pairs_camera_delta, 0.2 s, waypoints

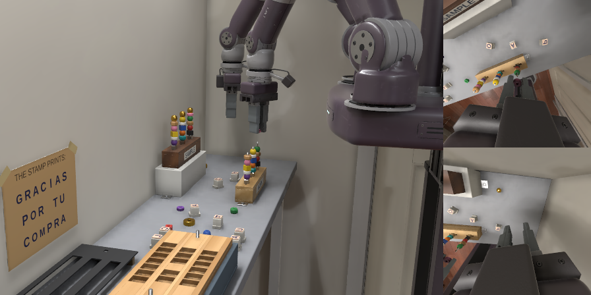R 28 -105 1578, -2 97 23, -3 -23 97, 26. L 96 -52 1382, -2 97 23, 74 -14 66, 17. Base. Camera 424, 2 -97 -23

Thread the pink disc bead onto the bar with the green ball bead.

R: position x=+0 y=+0 z=+0 | L: position x=+1 y=+5 z=+0 grip=-4 | base forward=+0 left=+0 turn_left=+0.0
